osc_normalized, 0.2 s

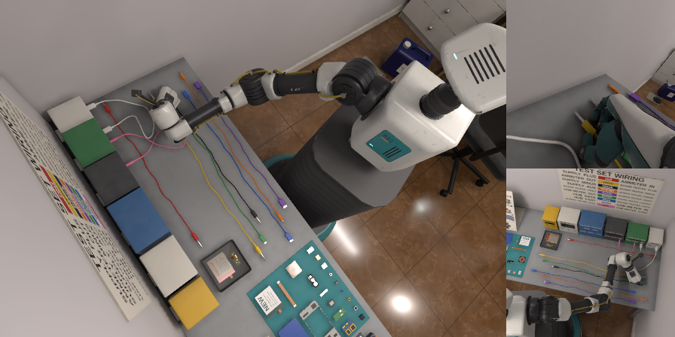R 268 -701 -1, 12 -40 -91, -96 -28 0, 14, tips 18 26 106, 17 68 108, 6 44 74, -10 40 66, -22 39 59. Base. Camera 638 -206 1118, -34 -5 -94, -61 77 18

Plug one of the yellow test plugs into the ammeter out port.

[0.001, 0.003, -0.004, 0.000, 0.000, 0.000, 0.69, 0.000, 0.000, 0.000, 0.000, 0.000, 0.000, 0.000, 0.000, 0.000, 0.000, 0.000, 0.000, 0.000, 0.000, 0.000, 0.000, 0.000, 0.000]
